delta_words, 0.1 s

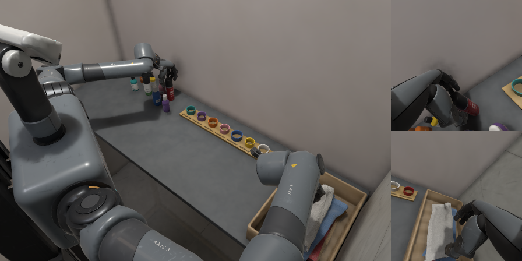R 246 726 435, 0 100 -2, 93 1 36, 58, tips 17 9 124, 27 84 125, 6 84 125, -16 84 121. L -162 819 1110, -1 100 1, -60 0 -80, 51, tips 17 -13 124, 27 -81 125, 6 -81 125, -16 -80 121. Base. Camera 933, -3 72 69, 100 4 0

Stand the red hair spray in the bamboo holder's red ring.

R open 1t500501500i500500500m500500500r500500500 L right 1 near 1 close 5t500497500i500504500m500503500r500503500 B500500500
